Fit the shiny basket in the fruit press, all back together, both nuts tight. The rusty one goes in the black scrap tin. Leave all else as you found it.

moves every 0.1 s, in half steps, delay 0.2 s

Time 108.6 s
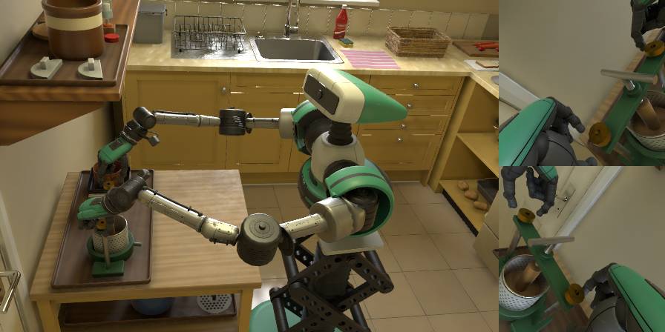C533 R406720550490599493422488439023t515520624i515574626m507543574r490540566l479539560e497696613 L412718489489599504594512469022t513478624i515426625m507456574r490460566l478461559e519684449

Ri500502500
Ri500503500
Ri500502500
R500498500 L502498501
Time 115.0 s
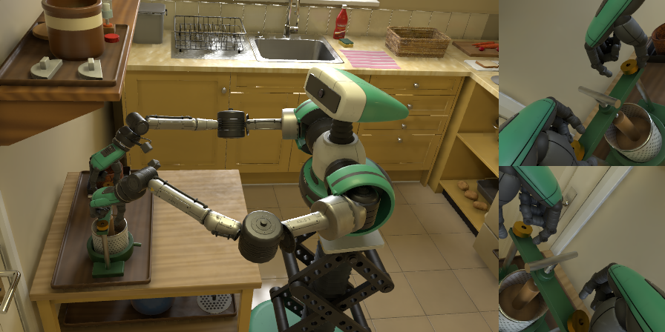C533 R405719535490599493422488439028t513515625i515573625m507543574r490540566l479539560e495692599 L410717501489599504594512469022t515480624i516429625m507456574r490460566l478461559e514684458

R512500560t499501500 L476502451t494496500
R484502550t498499500 L500502453t490493499
R472502555t498498500i499492499 L540502456t489489499e535500428
R480502548t499499500i499487499 L556502474t494492499
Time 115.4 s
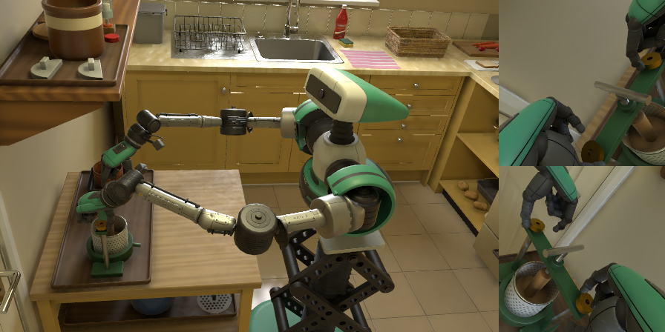C533 R409719543490599492422487438028t516521624i516584626m507543574r490540566l479539560e497695611 L407718493489599504595512470029t519486625i515427625m507456574r490460566l478461559e514684459

R497498529i500487499 L541498492t499499500
Ri499497500 Lt501501500
Ri500501500
Ri500503500
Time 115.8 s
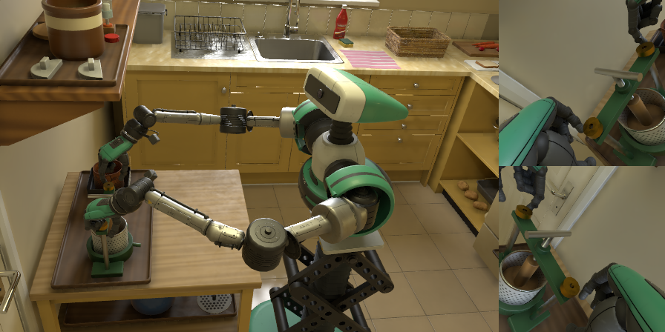C533 R406719550490599493422488439022t515520624i515571625m507543574r490540566l479539560e498694614 L414718490488599504594512469023t514479624i515426625m507456574r490460566l478461559e519684448

hold
hold
hold
R500498500
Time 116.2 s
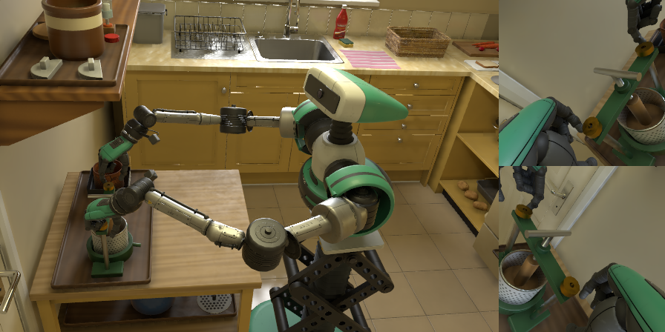C533 R406720550490599493421488439024t515520624i515574625m507543574r490540566l479539560e498695613 L414718489489599504594512469024t515480624i515426625m507456574r490460566l478461559e519684448

hold
hold
hold
R497498495 L502498504
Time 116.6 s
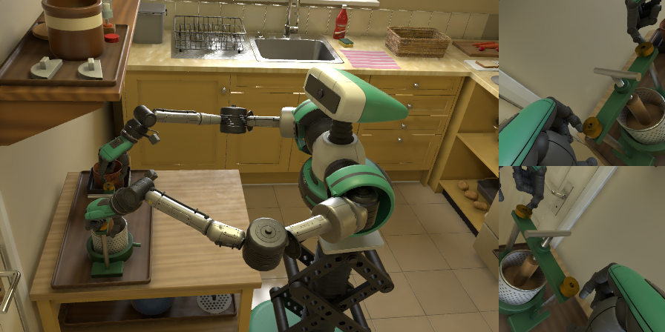C533 R406720550490599493421488439024t515520624i515574625m507543574r490540566l479539560e498694613 L414718489489599504594512469024t515480624i515426625m507456574r490460566l478461559e519684448

R473498470 L506498521
R451498440 L510500537
R469498432 L518500550
R505498444 L524498555i502504500
R526498457 L496496551i503509500
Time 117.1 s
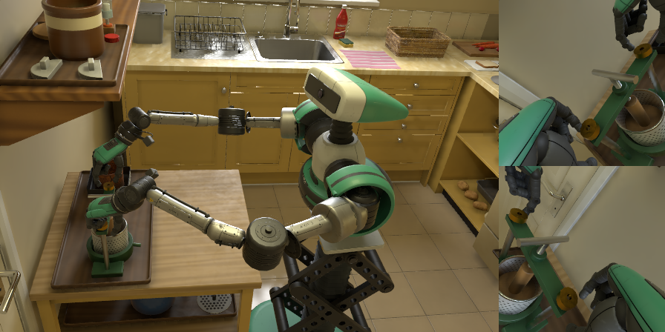C533 R399720542491599493422488439024t515519624i515574625m507543574r490540566l479539560e495689599 L414718492488599503595512471026t515480624i513422626m507456574r490460566l478461559e519684448

R532498453t510509500 L453496531i503513499
R540498481t512511500 L441498495i500504499
R552502523t512513500 L459504465i499499500
R533504557t504506500 L475502452
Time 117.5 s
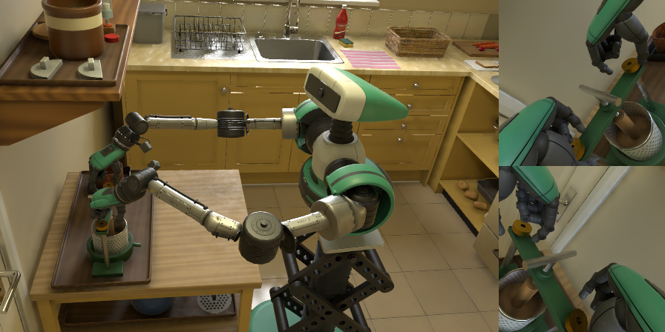C533 R404719536490599493422488439031t511513624i515574625m507543574r490540566l479539560e496692600 L410717501489599504594512469023t515480624i516429625m507456574r490460566l478461559e514684458

R503500555t498500500 L479500453
R478500544t497497500i500498500e501490514 L508500460t490494500i500499500
R470504545t497497500i499492500 L547502464t486490500e539502423
R463502510i499488499 L559504495t489491499e538500427
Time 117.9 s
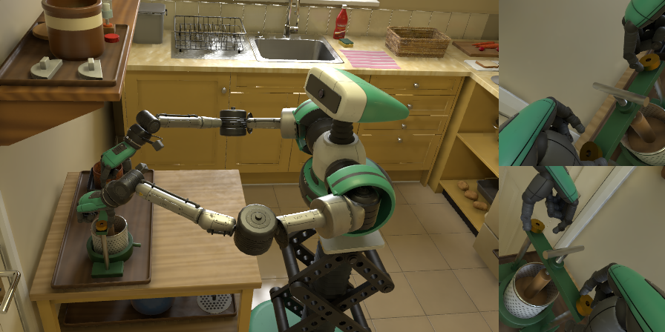C533 R409719543490599492422487439026t517522624i516583626m507543574r490540566l479539560e497695610 L407717495489599504594512469032t528489624i515427625m507456574r490460566l478461559e514684458

R456498468i500490499 L543500526t497498500
R476496445i500498500 L528496545t500501500
R502498452i500502500 L524498549t502502500i502506500
R521498460 L501498530500486494500t502501500i503511500
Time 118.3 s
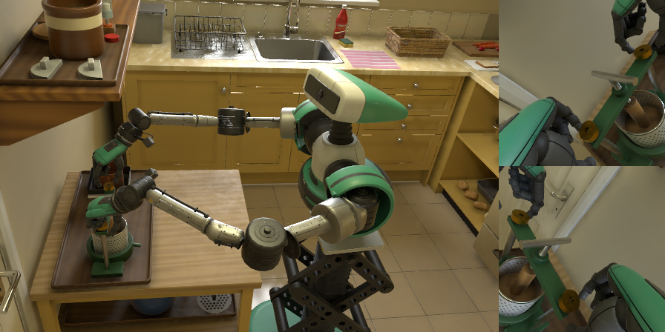C533 R401720542491599493422488439023t515519624i515571625m507543574r490540566l479539560e495690600 L415718493488599503595512470026t513479624i513419626m507456574r490460566l478461559e519684449

R527498460t507507500i500502500 L468496494498464490500i502511499
R537498484t510509500 L460496479498448487500i500503499
R547502522t511511500 L476500482499440486500i499499500
R531504550t504506500 L492500494498454490500
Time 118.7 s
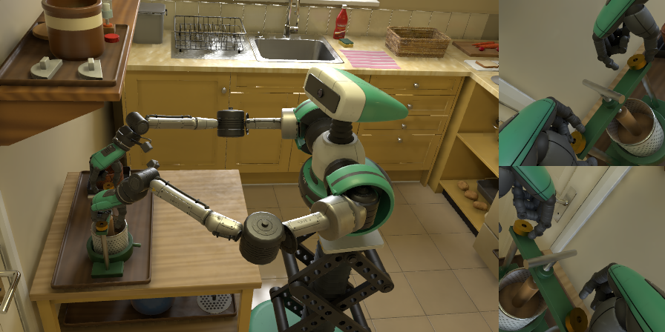C533 R404719536490599493421488439031t510513624i515574625m507543574r490540566l479539560e496692601 L413717497492600502599508485022t515480624i516428625m507456574r490460566l478461559e515682457

R501500551t499500500 L499496504498478496500
R484498544t498498500 L502496504
R478500542t498497500i500494500
R467500511i500491499
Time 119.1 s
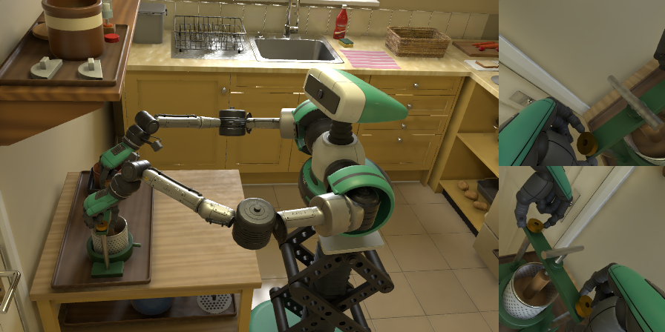C533 R408720543490599493422488439025t517522624i516580626m507543574r490540566l479539560e497695610 L411718495498600500599502511023t515480624i515427625m507456574r490460566l478461559e513680462

R455498470t499499500i500491499
R473498445i499498500
R502498449i500501500
R519500459
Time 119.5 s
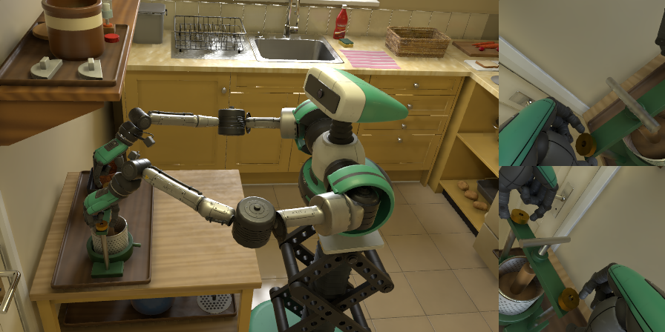C533 R401720543491599492421488439023t515520624i515572625m507543574r490540566l479539560e495691600 L411718496498600500599502510023t515480624i515427625m507456574r490460566l478461559e513680462

R525500458t506504500i500501500
R538500483t512506501e503512534
R551498517t516509501
R533500544t512510500
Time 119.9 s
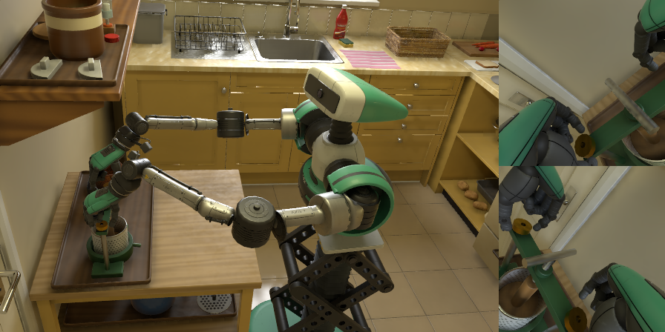C533 R403720537490599493421488439031t503512623i515573625m507543574r490540566l479539560e496692601 L411718496498600500599502510023t515480624i515427625m507456574r490460566l478461559e512680462

R504500548t501502500
R484502544t497498500
R475502547501500498500t496497500
R478500520504496495500t497498500i498493499
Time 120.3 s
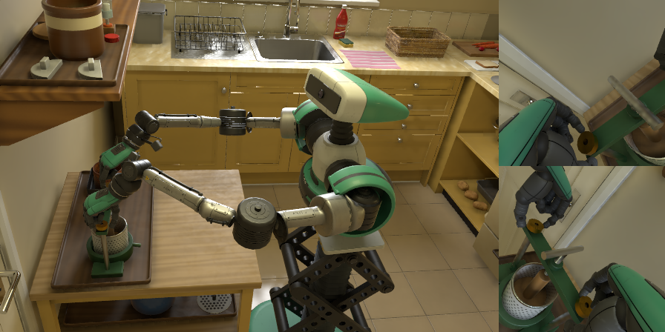C533 R409719542490599492422487438023t519522624i516578626m507543574r490540566l479539560e497694610 L411718495498600500599502510023t515480624i515427625m507456574r490460566l478461559e513680461

R488498471506486492500i500491499
R495496454509478489500i500497500
R499496467511478491500i501499500
R499498489508486494500i500501500
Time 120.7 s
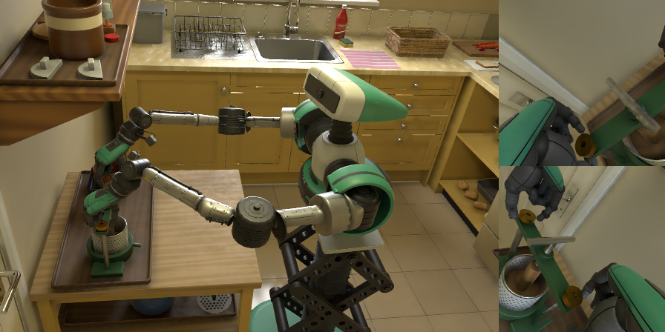C533 R405720543494600495425492434023t515520624i515573625m507543574r490540566l479539560e495690601 L411718496498600500599502510023t515480624i515427625m507456574r490460566l478461559e513680462

Ri500501500
R499500504500498500500
hold
R502498501500500500500
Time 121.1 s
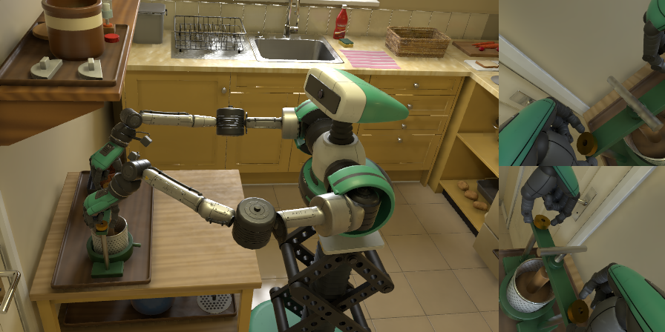C533 R405720540499600499431498427024t515520624i515573625m507543574r490540566l479539560e495686594 L411718495498600500599502510023t515480624i515427625m507456574r490460566l478461559e513680462

hold
hold
R500498500t500504500i500497500 L503500500t500496500i500505500
R501496498t500505500i500496500 L503500500
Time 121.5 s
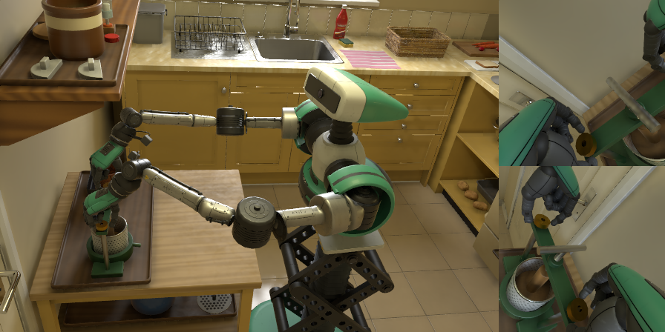C533 R405719541499600499432498427024t515520624i515573625m507543574r490540566l479539560e495686595 L411718495498600500599502510023t515480624i515427625m507456574r490460566l478461559e513680462

Rt500505500 Lt500496500i500505500
R501498498t500504500i500496500 Lt500496500i500505500
Rt500499500i500496500 Lt500496500i500501500
Rt500499500i500496500 Lt500496500
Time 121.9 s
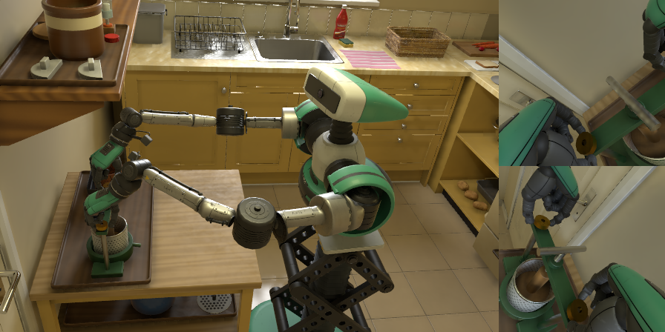C533 R405719540499600499432498427018t515524625i515570625m507543574r490540566l479539560e495686595 L411718495498600500599502510017t515476624i515431626m507456574r490460566l478461559e513680461

Rt501508498i501495499 Lt499500500i501504499
Rt502523494i503481494m500500497r500500497l500501498 Lt501487496i502517495m500500498r500500498l501500499
R502500501500508500500t504535487i505469487l501500497 L501498498500508500500t503473491i505530489m500500497r500500497l501500497
R500498500500516500500t504537485i505467485m500500497r500500497l501500497 L503498500500516500500t504464485i507537483m500500497r500500497
R500498500500520500500t505537485i505466485m500500497r500500497l501500497 L502498501502520501500t503465485m500500497r500500497l501500497
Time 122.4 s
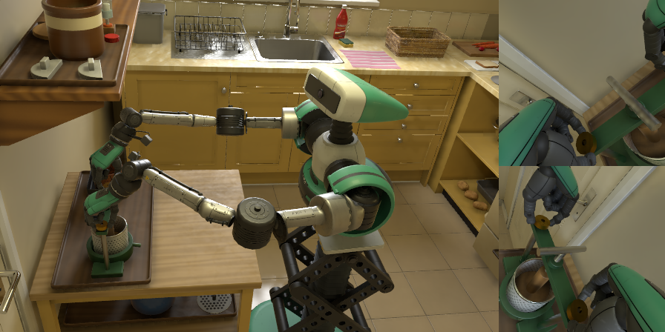C533 R405719540499600499431498427014t515525624i516566625m507544573r490540565l479539558e495686595 L411718495498600500600502510013t515473624i516433625m507456573r490460565l479461559e513680461

R501498498500520500500t507537485m500500497r500500497 L502498504500520500500m500500497r500500497
R502498501499520502500m500500497r500500497l500500498 L502498501500520500500i506536483m500500497r500500497l500499498
R499498502499520502500m500500497r500500497l500500498 L501498498500520500500m500500497r500500497l500500498
R499498502500522500500 L501498498500520500500
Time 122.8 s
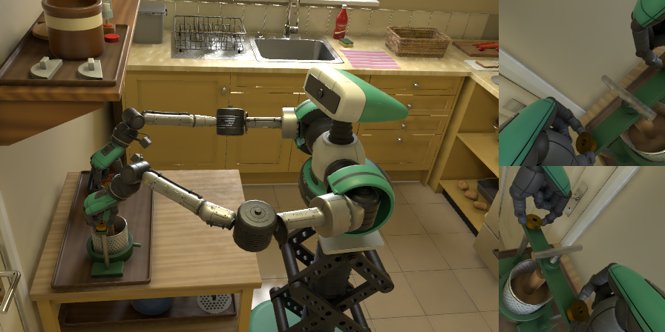C533 R405719540499600499422499437013t511526624i516565625m507544569r490540561l479539555e495688598 L411718495498600500600502497011t516471624i515433625m507456569r490460561l479461555e513681460

R499498502500522500500t510538484m500500497r500501497l500501498 L502498501500520500500m500500497r500499497l500499498e504498495
R500498503500522500500 L502498501500520500500
R500498503500520500500 L502498501500520500500t500467485m500500497l500499498
R502498501500520500500t512538484m500501498r500501499l500501499e499492504 L500498503500522500500m500499498r499499499l500499499
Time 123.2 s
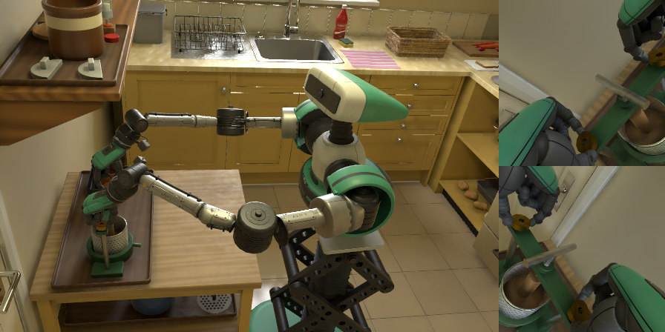C533 R405719540498600499414498448013t511526624i516565625m507544565r490540558l479540553e495688599 L411718495498600500599502483011t519471624i515433625m507456566r490460558l479460553e514681459

R501498498500520500500 L502498504502522501500
R501498498500520500500 L502498504502522501500
R503498497500520500500i505468485r499501499l500501499 L502498504500522500500t497467485m500499499r500499499l500499499
R501498498500522500500 L502498504500522500500
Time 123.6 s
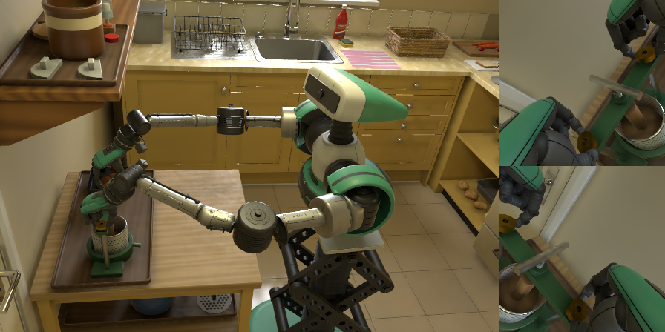C533 R405719541499600499408498461013t512526624i516565625m507545563r490541557l478541551e495687600 L411718495498600501595502470012t521471624i515433625m507455563r490459557l478459551e513682460

R501498498500520500500 L502498504500522500500
R501498498500520500500 L503498505500522500500t495467486r500499499
R501498498500520500500t512537484r500501500 L503498505500520500500
R501498498502516501500 L503498505500516500500
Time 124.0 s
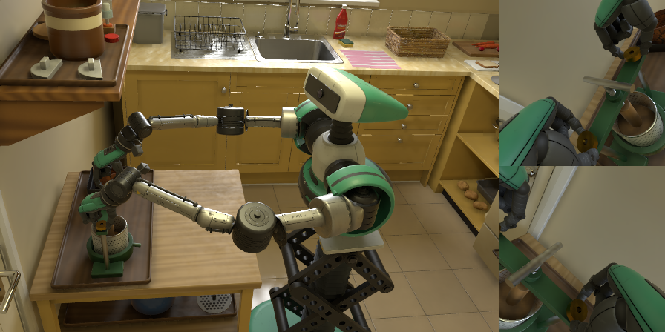C533 R405719541499600500404498474013t511527624i517565625m507545563r490542556l478542551e495687599 L411718495498600501590502457012t522471624i515433625m507454563r490458556l478458551e513683461

R501498498502510501500t514537484i504469485 L503498505501512498500t493467485
R503498500500508500500 L505498504501510498500
R502498501500508500500 L503498505500510500500
R502498501500508500500 L503498505500510500500
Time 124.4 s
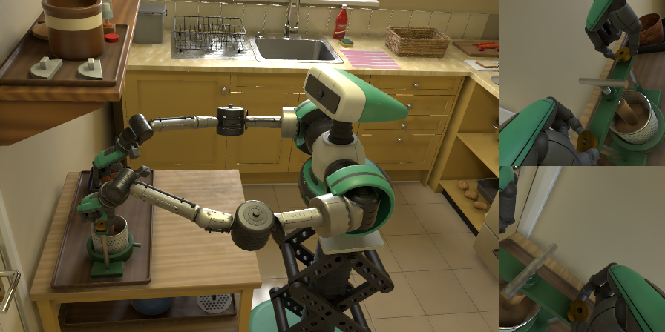C533 R405719540498600500402498483013t511527624i517564625m507545563r490543556l478542551e495687598 L411718495499600501586502449012t521471624i515433625m507454563r490457555l478458550e512683463

R502498501500508500500t514538483i505470486 L505498504500510500500t492467485i507537482
hold
hold
Lt491467485i507538482
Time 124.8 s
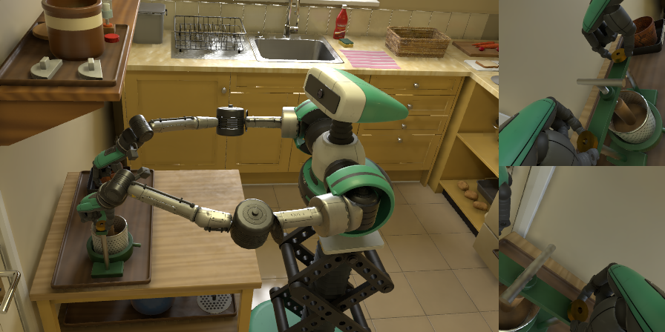C533 R405719540498600500401499488013t512527624i516564625m507545563r490543556l478542551e495687597 L411718495498600501583502445012t521471624i515433625m507454563r490457555l478458550e512683464

hold
Rt514537483
R500498500500506500500 Lt490467485
R500498500500512500500 L505498504500506500500
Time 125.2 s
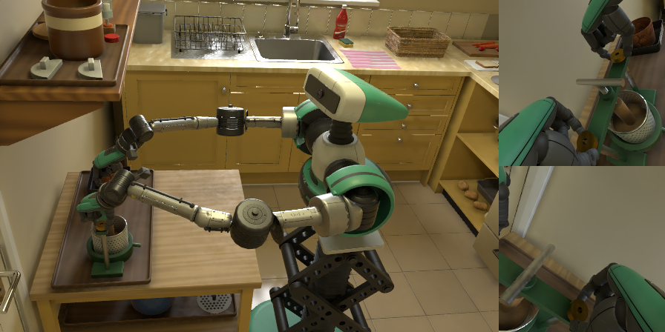C533 R405719540498600500401498488013t513527624i516564625m507545563r490543556l478542551e495687597 L411718495498600501583502445012t521471624i515433625m507454563r490457555l478458550e512683464

R501498498500518500500
R502498501499522502500 L503498503500508500500
R502498501500522500500 Lt490468485i507539481
R500498500500522500500 L503498503498508499500
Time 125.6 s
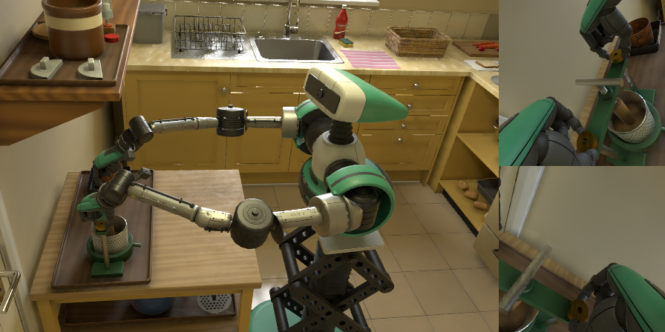C533 R405719540498600500400498497013t514527624i516565625m507545563r490543556l478542551e495686595 L411718495498600501582502443012t520471624i515433625m507454563r490457555l478458550e512683464

R501498498500522500500 L503498503498508499500
R503498500500522500500 L503498503500508500500t489467485
R502498501500518500500t514537483
R502498501500514500500 L503498503501506498500
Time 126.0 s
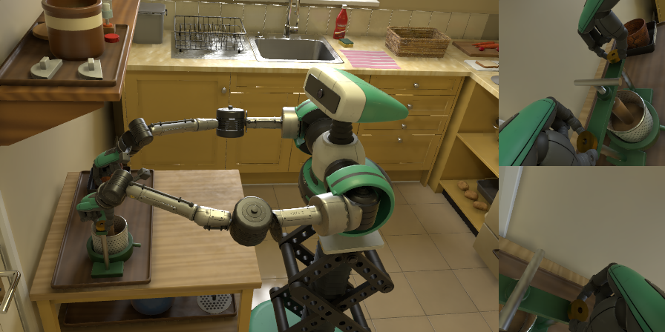C533 R405719540499600500401499511012t513527624i517565625m507545563r490543556l478542551e495685592 L411718495498600501580502441013t520471624i515433625m507454563r490457555l478458550e511683466

R502496501500510500500
R502498501500510500500 L503498503500506500500
R502498501500510500500
R502498501502508501500
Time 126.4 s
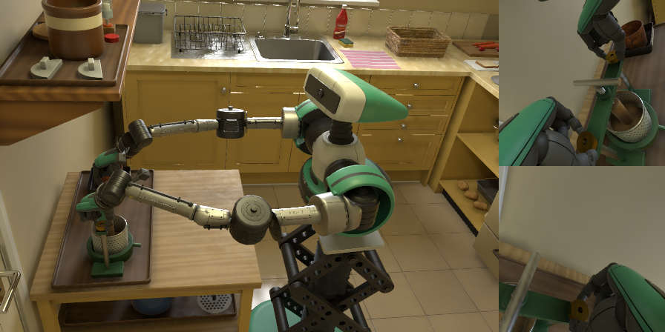C533 R405719540499600500402499518012t513527624i517565625m507545563r490543556l478542551e495685590 L411718495499600501580502439013t519471624i515433625m507454563r490457555l478458550e511682467

R500498500500508500500
R502498501500510500500t516537483 L503498503500506500500
R502498501500510500500
R502498501500508500500
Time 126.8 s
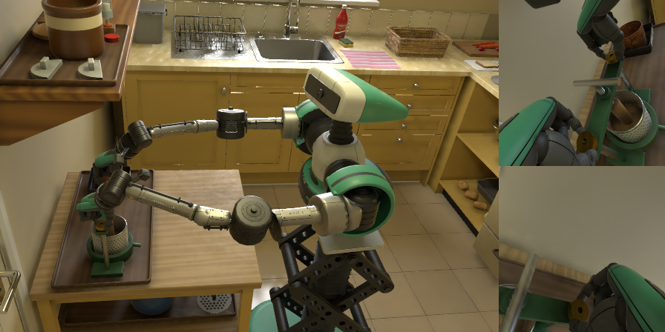C533 R405719540499600501403499522013t514527624i517565625m507545563r490543556l478542551e495684589 L411718495499600501579502439013t519471624i515433625m507454563r490457555l478458550e511683467

R502498501500508500500
R502498501500510500500 L503498503500506500500
hold
R502498501500506500500
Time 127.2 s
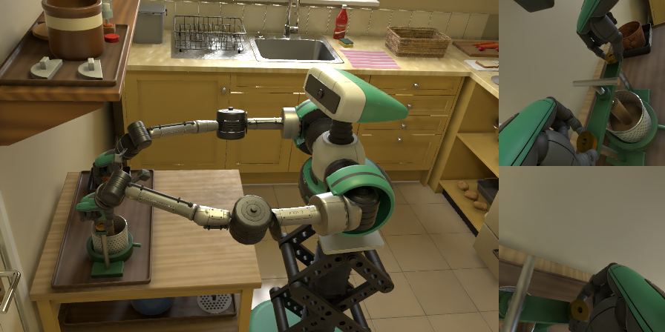C533 R405719540499600501404499526013t514527624i517565625m507545563r490543556l478542551e496684587 L411718495499600501578502438013t519471624i515433625m507454563r490457555l478458550e511682467

hold
hold
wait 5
R502498501500490500500t509520494i501484495 L503498503500494500500t494483494i504521493
R502498501500478500500t499500500i500499500 L503498503500482500500t501500500i500501500
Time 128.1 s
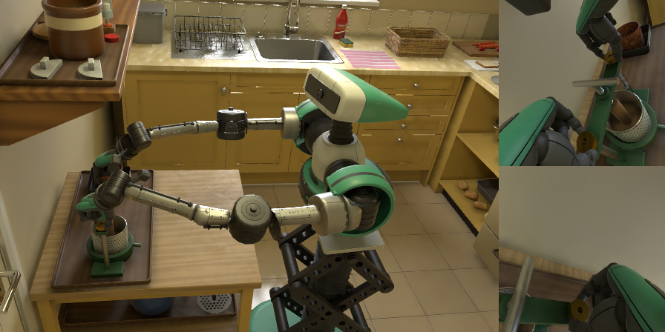C533 R405719540499600501404499528013t514527624i517565625m507545563r490543556l478542551e496684587 L411718495499600502578502438013t519471624i515433625m507454563r490457555l478458550e511682467

R502498501500472500500t500499500i500501500 L503498503500476500500t500501500i500499500
R500498503500474500500t500499500i500501500 L503498503500478500500t500501500i500498500
R500498503500484500500t500499500i500501500 L503498500500486500500t500501500i500498500
R502498501t500498500i500502500 L503498500500494500500t500502500i500498500
